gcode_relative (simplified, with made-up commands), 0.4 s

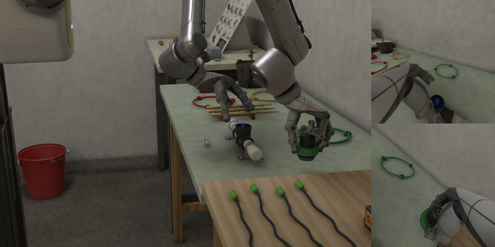R 682 -275 71, 0 0 -100, 100 3 0, 47, tips 13 19 134, 27 82 135, 7 82 135, -11 47 60. L 577 -55 109, 41 -43 -80, -74 -67 -2, 98, tips 9 7 134, 25 -108 136, 7 -106 136, -11 -44 71. Camera 150 -1342 500, 20 93 -30, 98 -21 -2

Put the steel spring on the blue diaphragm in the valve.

T1 G91 G1 X0.0 Y0.0 Z0.0 A0.0 B0.0 C0.0 S32.7
T2 G91 G1 X-37.9 Y22.8 Z0.5 A14.1 B5.0 C-13.0 S68.3
T2 M100 (thumb) 1.6 -12.3 0.3
T2 M100 (index) -0.1 12.2 0.3
T2 M100 (middle) -0.1 12.2 0.0
